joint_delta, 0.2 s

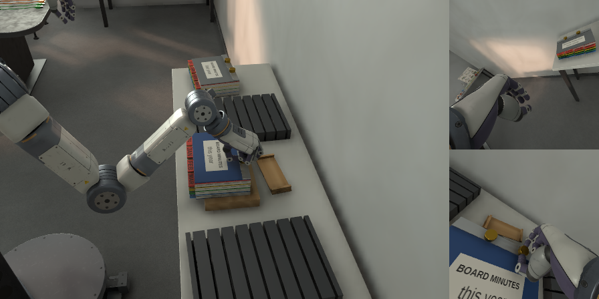R joints 19 16 27 106 -7 -93 16, 507 -517 99, 2 -2 -100, 67 -74 3, 9, tips 18 30 106, 18 63 108, 6 43 64, -10 40 58, -21 40 52. L joints 44 64 -24 131 53 -89 46, 499 291 283, 17 0 -99, -99 0 -17, 10, tips 15 -35 124, 21 -59 126, 4 -60 125, -12 -60 121, -28 -62 109. Torso joints 650. Base. Camera -105 -1003 818, 56 51 -65, 68 -74 0

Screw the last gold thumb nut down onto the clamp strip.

R569447461440248432730491t500510495i502488495m500500499r500500500l501500500 L501499499500500499500501t500500500i500500500m500500500r500500500l500500500 B500500500
